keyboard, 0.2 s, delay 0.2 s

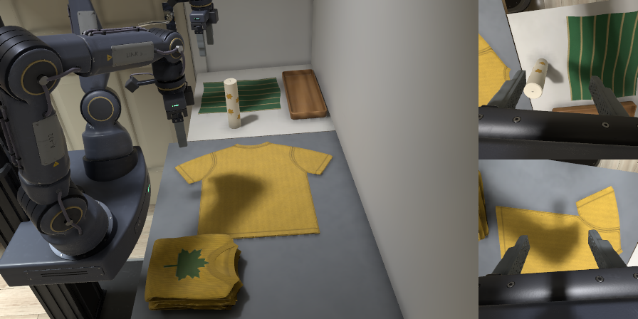R -190 547 839, -1 100 0, -22 0 98, 78. L -144 493 1245, 0 100 0, 19 0 98, 83. Base. Camera 1538, -5 61 79, 100 8 0

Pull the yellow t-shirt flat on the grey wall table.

R> d5 f9 s18 q6 x44 L> a7 f5 s31 e6 x43
